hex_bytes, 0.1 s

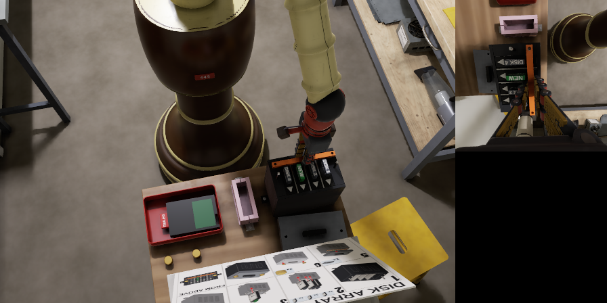R 193 1065 486, -1 100 0, -20 -1 98, 13. Base. Camera 1260, -1 90 43, 100 2 0

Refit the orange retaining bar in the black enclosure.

801803813800800800FF8800800800
